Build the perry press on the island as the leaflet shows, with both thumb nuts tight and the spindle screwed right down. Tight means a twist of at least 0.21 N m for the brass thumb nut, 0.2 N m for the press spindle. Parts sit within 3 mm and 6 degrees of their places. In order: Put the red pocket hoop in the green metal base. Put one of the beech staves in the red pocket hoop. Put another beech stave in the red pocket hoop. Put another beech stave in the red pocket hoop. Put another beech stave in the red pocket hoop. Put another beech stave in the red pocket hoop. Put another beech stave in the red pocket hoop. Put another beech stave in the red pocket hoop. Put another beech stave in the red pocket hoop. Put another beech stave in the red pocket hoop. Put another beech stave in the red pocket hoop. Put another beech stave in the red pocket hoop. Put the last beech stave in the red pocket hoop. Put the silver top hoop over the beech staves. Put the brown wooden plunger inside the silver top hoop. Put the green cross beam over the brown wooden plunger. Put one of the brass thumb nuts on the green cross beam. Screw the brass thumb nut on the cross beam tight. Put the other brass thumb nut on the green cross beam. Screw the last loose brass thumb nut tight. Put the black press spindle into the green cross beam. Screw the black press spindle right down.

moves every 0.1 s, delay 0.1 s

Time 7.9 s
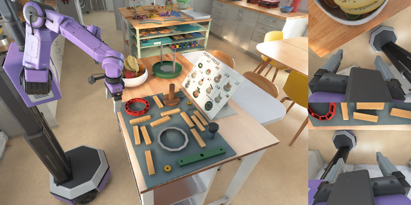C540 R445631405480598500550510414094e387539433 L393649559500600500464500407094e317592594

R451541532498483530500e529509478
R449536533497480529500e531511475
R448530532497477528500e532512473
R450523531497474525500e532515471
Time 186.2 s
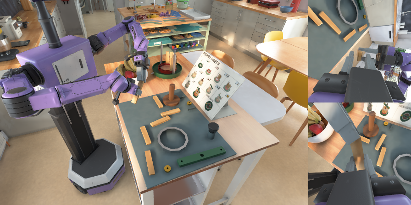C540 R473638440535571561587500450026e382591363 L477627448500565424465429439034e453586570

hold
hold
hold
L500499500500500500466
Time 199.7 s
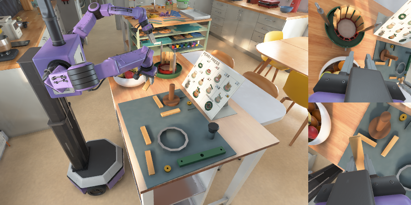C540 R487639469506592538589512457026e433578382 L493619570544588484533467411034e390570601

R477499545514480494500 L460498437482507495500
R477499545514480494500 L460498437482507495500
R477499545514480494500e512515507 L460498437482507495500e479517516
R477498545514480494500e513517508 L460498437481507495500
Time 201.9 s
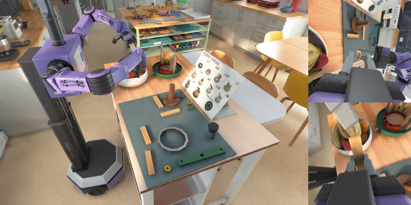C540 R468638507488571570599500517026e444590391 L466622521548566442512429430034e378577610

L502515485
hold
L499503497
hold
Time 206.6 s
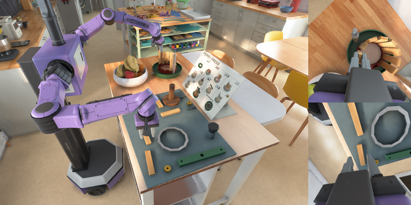C540 R487656375498600507598500519041e405603356 L508647598521593532583500445011e415575581

R504555473495500499500
R502542485
R501528493498500499500
hold
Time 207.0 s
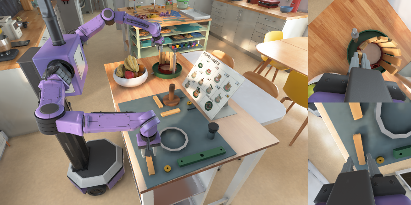C540 R489674364499600501598501519041e407604356 L508647598521593532583500445011e415576581

hold
hold
hold
hold
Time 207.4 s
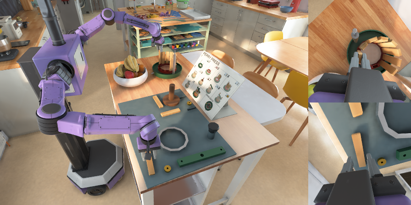C540 R489677364500600500598500519041e407604356 L508647598521593531583500445011e415576581

R500505500 L500501499500499500500
R500511501500499500500 L500503499
R500522501 L500508499500499499500
R500528501 L500513499
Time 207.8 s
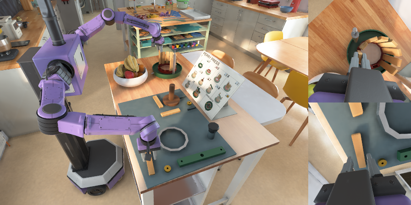C540 R489679364500600500598500520041e407604356 L508648598520593532584500445011e416576581

R500528500 L500517499
R500522500 L500518500
R500513500 L500515500
L500511500e502507502
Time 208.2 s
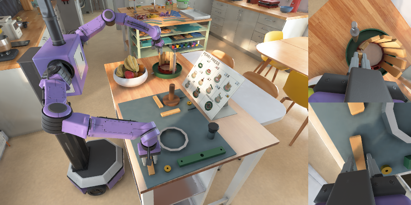C540 R489688364500600500598500520041e410605357 L508653598521592532584500446011e416577581

Le501505502
hold
hold
R500500500500500500460
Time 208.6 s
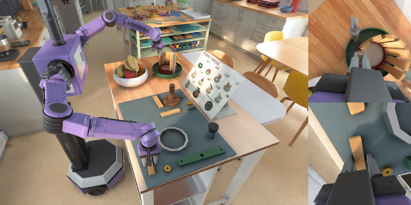C540 R489689364500600500598500520041e410605358 L508655598521592532584500446011e417579582

hold
hold
hold
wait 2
L499500499e500503504
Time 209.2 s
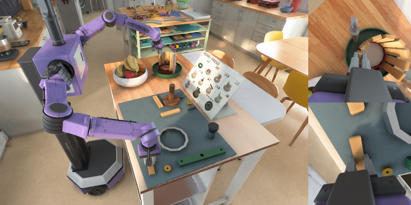C540 R489689364500600500598500520026e410605358 L508655598521592532584500446011e417579582

Le498510511
Le496516517
Le496522520
Le496525520
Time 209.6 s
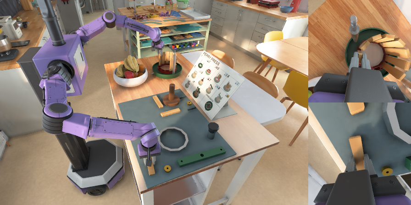C540 R489689364500600500598500520026e410605358 L508655598521592533584500445011e416581584

Le497527518
Le497528516
Le498528513
Le498529511
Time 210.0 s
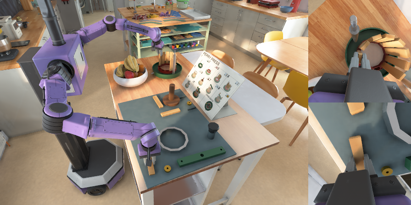C540 R489689364500600500598500520026e410605358 L508655598521592532584500445011e415589590

L499501500e500528508
Le500527506
hold
hold
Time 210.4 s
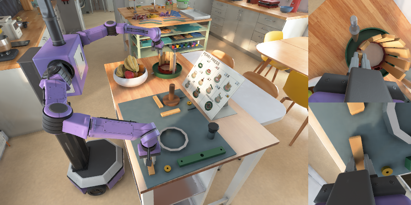C540 R489689364500600500598500520026e410605358 L508655598521592532584500446011e414598593

hold
L500501500
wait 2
R500492500 L500501500500499501515
R500482501 L500500500500499501509
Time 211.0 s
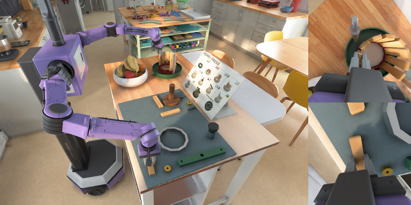C540 R489689364500600500598500520026e410605357 L508655598522592532584499446011e414601594

R499464507502500500500 L500499500
R497450516503500501500 L499494500
R494443529506500501500 L499485500e498498501
R491442540508500502500 L498475499500501499500
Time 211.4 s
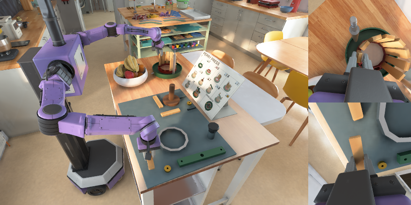C540 R488677367500600502598499520026e407605356 L508654598520593532584500446020e414600593

R489445548510500502500 L497464494499502499500
R489446552511500503500 L495456487498503498500
R488447554512501503500 L491451476496505497500
R489448555512501503500 L487449465494507496500e488481509
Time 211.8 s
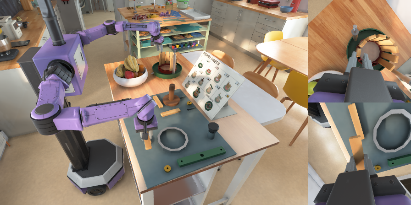C540 R485658382499599513598499520026e404604355 L507642595523593530583498444020e413597594

R488453556512500503500 L483449456492509496500e486484510
R488459559513500503500 L481451450491510495514e487486509
R486470563514500504500 L479460443489511494500e485488510
R486481569515500504500 L476470437488513493500e485492511
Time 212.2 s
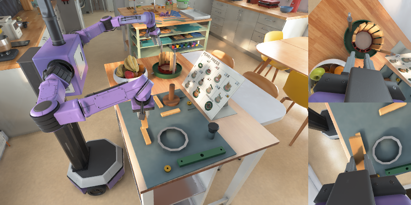C540 R481643401496596526598499519026e406601356 L502626581531593520576488437034e408591598

R485490572516500503500e510498504 L474482432488514493500e486498511
R485495574516500503500 L473492431488514493500e487502511
R484497574516501503500 L473497430487514493500e491507509
R485497574517501503500 L473499430487514493500
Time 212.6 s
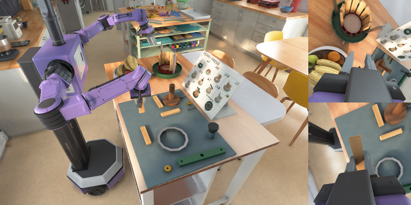C540 R476640425492590542598499519026e409599357 L493619559541591502564473428034e403589601

R484498574517501503500 L473500430487514493500
R485497573517500503500 L473500430487515493500
R485497572516500503500 L473499430487515492500e501508501
R485497569515500503500 L472498430487515492500e504509499
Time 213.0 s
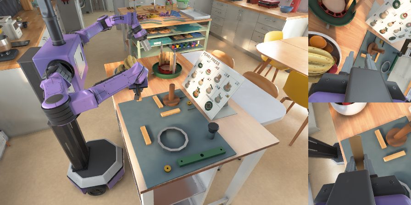C540 R471639449490581558598500518026e414597360 L484619535547587482549458424034e401591603

R488498557513501502500 L472498430487514492500e507512498
R491499543510501502500 L472498430487514493500
R495499525507501501500 L471499429487515493500
R497499512 L471498430487515492500e514508490
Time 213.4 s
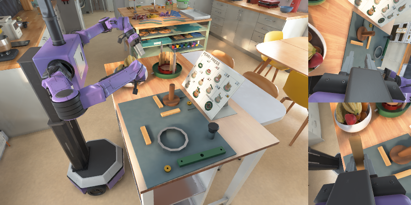C540 R468638467488572568598500518026e421595364 L475618513550578463533443424034e403594602

L473499434488514493500e516511489
L476500442489512494500e517512487
L484504454492509496500
L491507467494505497500
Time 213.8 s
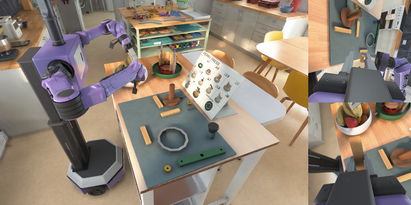C540 R467638469488571570599500517026e422595365 L466618490548568445515431429034e410597597

L496507481
L499504492498501499500
hold
hold
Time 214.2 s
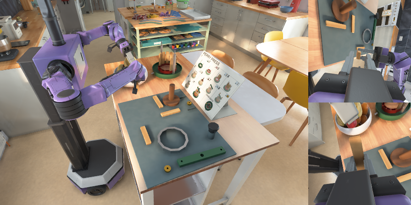C540 R467638469488571570598500517026e422595365 L465620485548566442513429431034e412598595

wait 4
L500500500
hold
hold
L501504496
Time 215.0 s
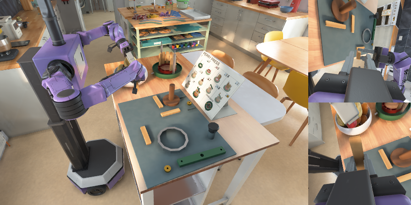C540 R467638469488571570598500517026e422595365 L465620485548565442513429431034e412598596

L501509491
L503516484
L504521479e515509483
L503520480e514510484
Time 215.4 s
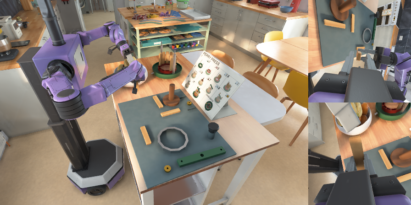C540 R467638469488571570599500517026e422595365 L466624481548565442513429431034e415599592

L502514485
L501508493
hold
hold
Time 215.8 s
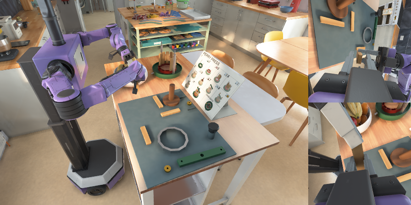C540 R467638469488571570598500517026e422595365 L467628477548565442513429431034e417601590

hold
L500500500500500500466
hold
R500500500
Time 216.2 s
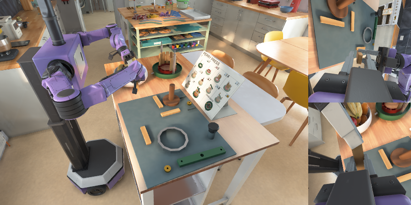C540 R467638469488571570598500517026e422595365 L467628477548565442513429431020e417602589

hold
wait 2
R500500500500500500514
R500500500500500500512
hold
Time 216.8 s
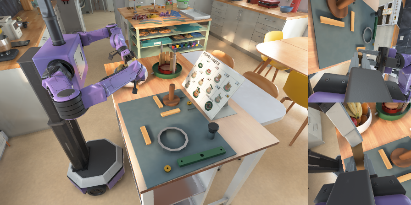C540 R467638469488571570598500517037e422595365 L467628477548565442512429431011e417602589

hold
R500499499
R500498498
R501493491499500500500 L500499501
R503486481498500499500 L500497504501499500500
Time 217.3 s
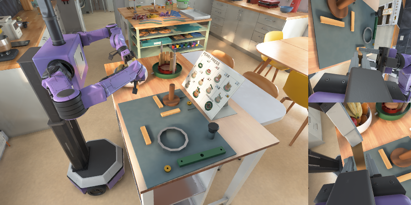C540 R467638469488571570598500517038e422595365 L467628477548565442513429431011e418602589

R506484469494499498500 L503496514502496502500
R509488458489498497500 L508494529504492504500
R511495450484497496500e491500495 L514495544505488506500e485489516
R514500445479496495500e493499496 L519497555507484508500e483488517
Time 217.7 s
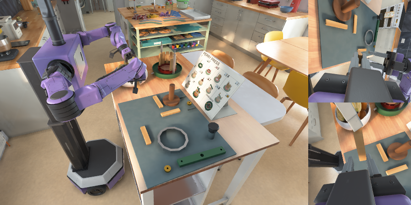C540 R469633458489576564598499519038e418595363 L468627483549568446518431430011e416600591

R515506442477495495503 L522500561508481510500e484488515
R516512440476495495500 L524502563509480510500e486486511
R515524439476496495500 L524502562509480510500e488487509
R514537441477496494500 L522502559509480510500e491488506
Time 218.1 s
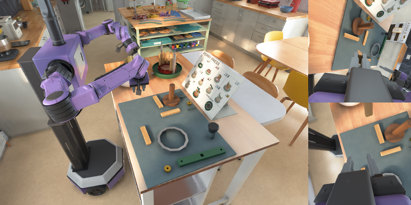C540 R474635439491590543597498524041e416595361 L476627503551577463540440430011e410596597

R514548444478496494500 L520501556509481510500e493489504
R513555447478496495500 L520501554509482509500e495489502
R513558450479496495500 L520502554509482509500e496490501
R511561452481497495500 L520501554508482509500e498490499
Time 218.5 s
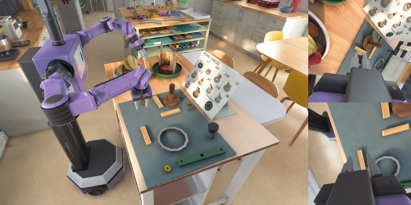C540 R479651420496598519596499528041e414597360 L483627521548586482560452436011e407592599

R509561460484497496500 L520501557508481509500e499491498
R506559471489498497500 L520501559509481509500e501490496
R504549483493499498500 L520501561510480510500e503490494
R502535492 L521501562510480510500e507492491
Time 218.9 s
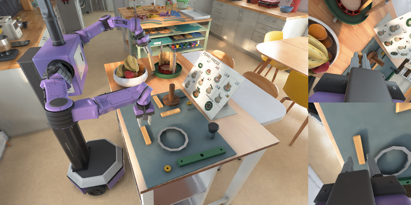C540 R482673407499600502595500531041e415601360 L490628543539592502579467449011e407588598

R501520498 L521500563510479510500e510492488
L521500563510479510500e512493485
L520500563510479510500e515494482
L520501562510479510500e517498479
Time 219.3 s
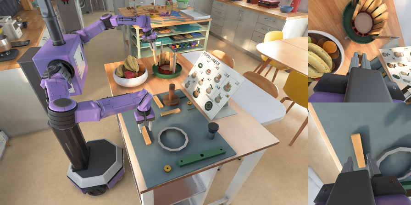C540 R483678407500600500595500532041e415602360 L497628561527595518591481464011e410586595

L520507560509480509500
L519519558509480509500
L516533551508483508500
L512546539507487506500
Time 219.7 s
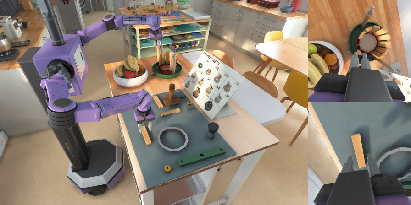C540 R482678406500600500595500532041e415602360 L503632582510594532599495486011e416587587

L508546525505492504500e513523487
L504537512e507521495
L501522504e502514500
L500511500e500506501
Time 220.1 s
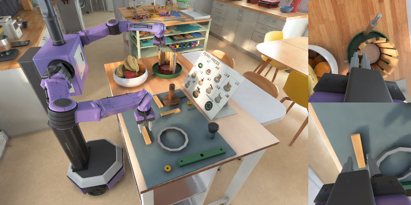C540 R483678407500600500595500531041e415602360 L506646590502593537600500495011e422593582

hold
hold
hold
R500505499 L499501499
R499511499499499500500 L499503498501501500500
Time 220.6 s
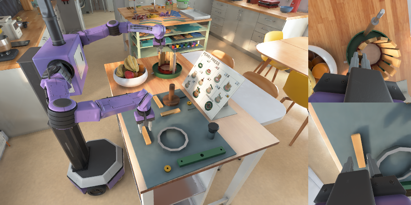C540 R483678407500600500595500531041e415602360 L506647590502593537600500495011e422595582

R499521499 L498508498
R499527499 L499513499
R500526499 L499517500
R500520500 L500518500
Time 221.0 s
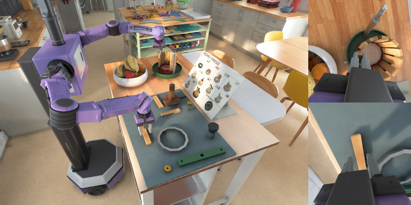C540 R482683406500600500595500532041e417602361 L505650589502592538600500494011e421595583

R500512500 L500515499
L500510499
hold
hold
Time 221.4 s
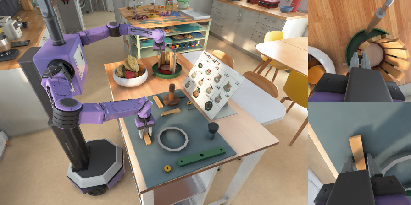C540 R482689406500600499595500532041e418603362 L505655590502592539600500494011e422597583

hold
R500500500500500500460
hold
L500500499
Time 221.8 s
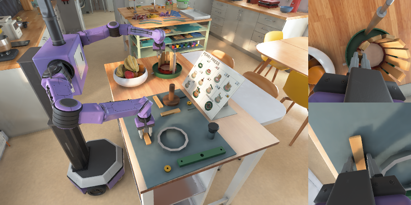C540 R482689406500600500595500532028e418603362 L505655590502592539600500494011e422597583

hold
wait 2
R500492500 L500500499499500500514
R500482501 L500500499499500500509
R499465507502500500500 L500498500
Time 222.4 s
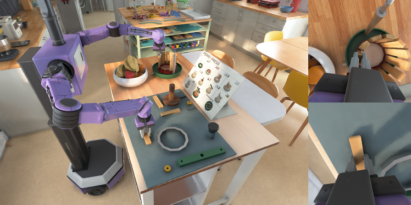C540 R482688406500600499595500532026e418603362 L505655589502592539600500494018e422597582

R497451516504501501500 L499494500
R495443530506501502500 L499485501
R494442541508502503500e504489503 L499476500
R493444549510502503500 L498465498499502499500e495487504
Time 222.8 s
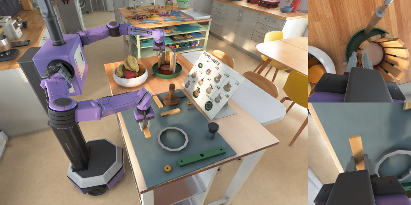C540 R482674410500600503595499531026e416601360 L505653589502592538600500494020e422597582

R492446553512502504500 L496456494498504498500e491484509
R492447554512502504500 L493451488497507496500
R491447556513502504500 L489448482496510495500
R490451560513502504500 L486448477494514493500
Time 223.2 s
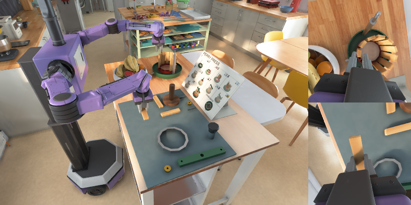C540 R480656427497599515596499529026e419596363 L505640587506593536600498490020e419591585

R490457564514502504500 L483449473493517492514e474480524
R490470568515502504500 L481459469491519491500e472489527
R490481572516503504500 L480471467491520491500e473497527
R490491574517503504500 L480485465491520491500e472504527
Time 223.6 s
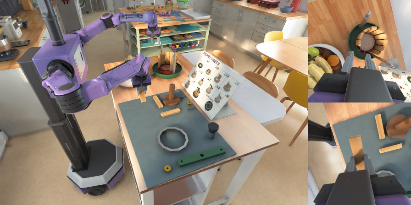C540 R476641450493594532596499526026e427589370 L498622577522594525595486471034e408584595

R490495575517503504500 L479493464491520491500e474508525
R490498574517503504500 L479498464490520491500e475513524
R490498574517504504500 L478499464490521490500
R489498574517504504500e524504528 L478500464490521490500
